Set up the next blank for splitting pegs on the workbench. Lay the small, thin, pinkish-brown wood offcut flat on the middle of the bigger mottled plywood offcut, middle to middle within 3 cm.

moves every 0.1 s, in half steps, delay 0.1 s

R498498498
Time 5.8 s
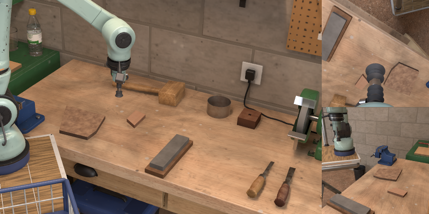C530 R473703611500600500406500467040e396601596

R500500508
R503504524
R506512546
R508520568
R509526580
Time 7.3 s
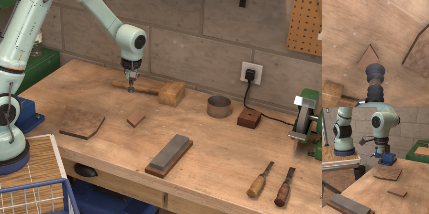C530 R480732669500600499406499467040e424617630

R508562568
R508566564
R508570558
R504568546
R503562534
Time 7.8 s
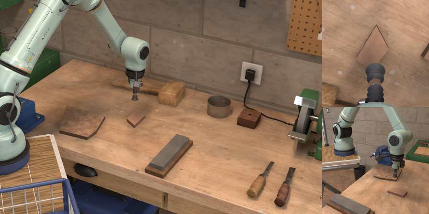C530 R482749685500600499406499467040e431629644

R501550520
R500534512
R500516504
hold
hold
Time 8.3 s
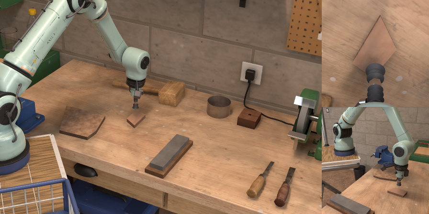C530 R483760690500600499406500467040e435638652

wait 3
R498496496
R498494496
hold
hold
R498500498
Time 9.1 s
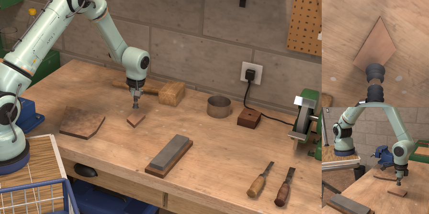C530 R483759689500600500406500467040e435638651

R498512496
R500524496500500500460
R500536496
R498540498
R498532498
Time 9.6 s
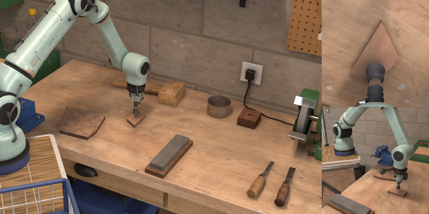C530 R483767689500600499406499467000e437643654

R498520498
R498512498
R500508498
hold
hold
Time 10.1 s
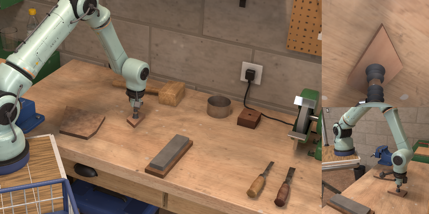C530 R483770689500600500406500467000e438645656

R496488498
R490468496
R468446491
R444434488
R422440485
R409456481
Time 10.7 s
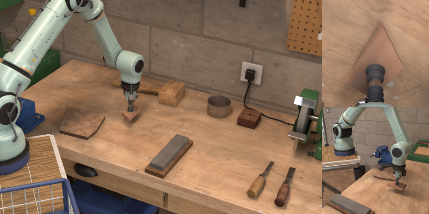C530 R474759687500600500406500467000e428632651

R401470478
R399482478
R399494480
R403502481
R415512483
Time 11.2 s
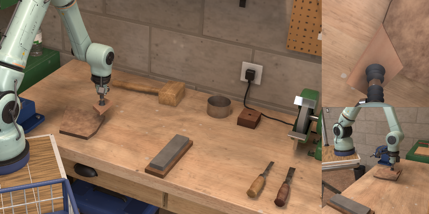C530 R446754682500600500406500467000e410623649

R432520486
R456522490
R478520493
R492512498
hold
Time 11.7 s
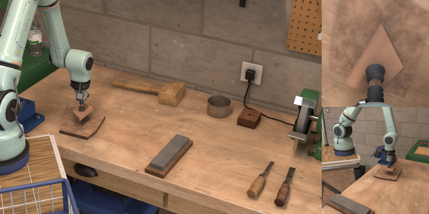C530 R433759679500600499406500467000e405624653

R500498498
hold
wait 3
R502500500
hold
hold
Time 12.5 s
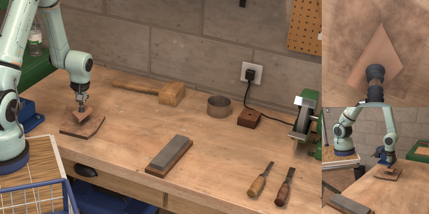C530 R433760680500600500406500467000e405624653

hold
R498506498
R498516498
R500524498
R500526500
R500520500
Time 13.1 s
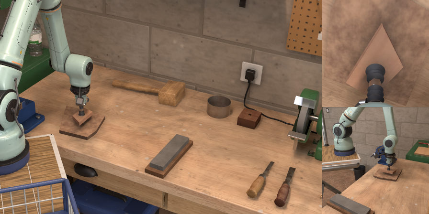C530 R433764680500600499406500467000e406627656

R500512498
R500508498
R500508498
hold
hold
R500504498500500500530
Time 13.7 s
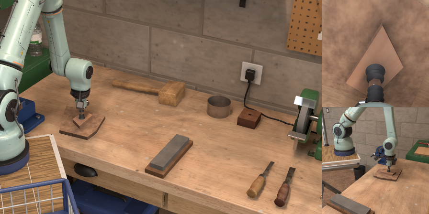C530 R433767680500600500406500467000e407629659

hold
hold
hold
hold
hold
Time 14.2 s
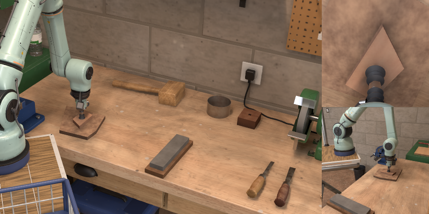C530 R433768680500600500406500467040e407630659

R500496498
R500492498
R500482498
R498466498
R498446498
R498426498
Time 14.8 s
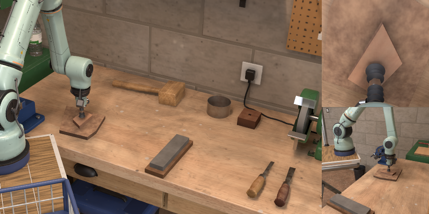C530 R433762680500600500406500467040e405625654

R498418498
R498416498
R500430498
R500452496
R500474498
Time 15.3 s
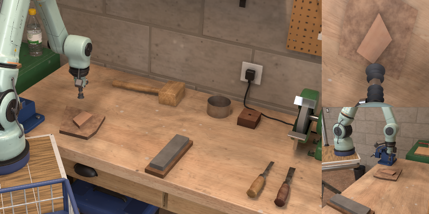C530 R433743680500600500406500467040e401615640

hold
R498498498
hold
hold
hold
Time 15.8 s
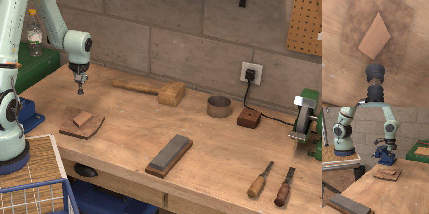C530 R433740680500600500406500467040e400613638

hold
hold
hold
hold
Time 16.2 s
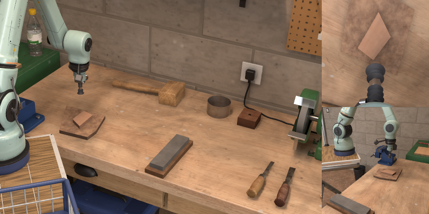C530 R433740680500600500406500467040e400613638

hold
hold
hold
hold
hold
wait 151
done
